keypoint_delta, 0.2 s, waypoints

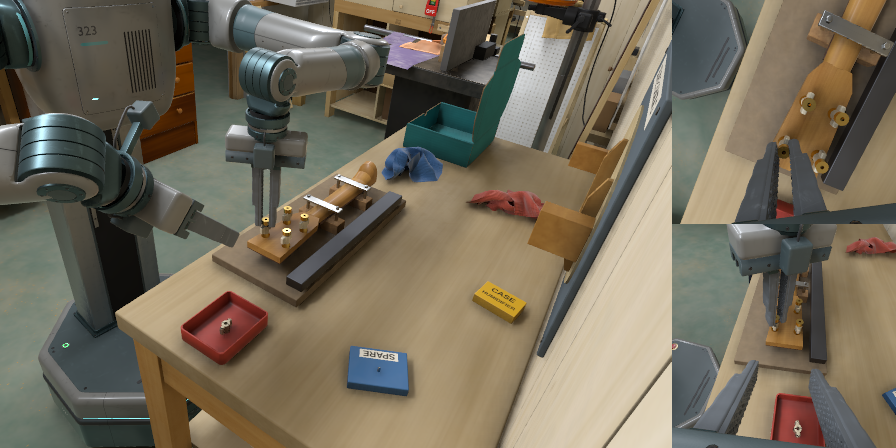R -143 408 568, 39 70 60, 84 0 -54, 60. L -80 478 709, 0 100 0, 100 0 -2, 13. Base. Camera 581, 6 56 83, 99 -10 0

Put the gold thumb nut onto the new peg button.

R500500500 L500500500505500488496500513 B500500500
